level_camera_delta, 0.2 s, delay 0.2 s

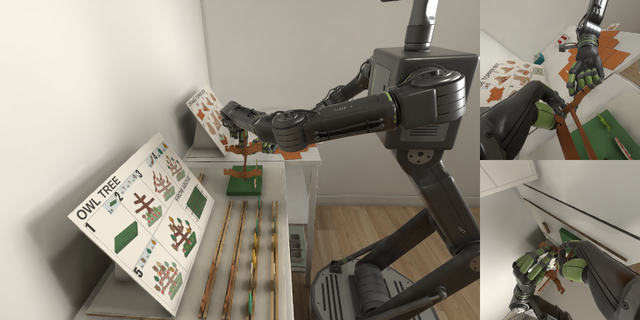R 37 429 1041, -52 -52 -68, -46 84 -28, 0, tips 33 78 95, 29 114 120, 5 40 64, -10 38 59, -22 38 55. L -19 447 1029, -2 99 13, -15 13 -98, 0, tips 14 -39 124, 24 -53 125, 4 -51 125, -10 -43 56, -22 -42 51. Base. Camera 554, -3 44 90, 100 7 0

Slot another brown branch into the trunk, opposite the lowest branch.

R500505501500500501500t500500500i500492503m500499500r500500501l500500500 L500501498500500500500t501483493i497512494m501510494r500501500l501501501 B500500500
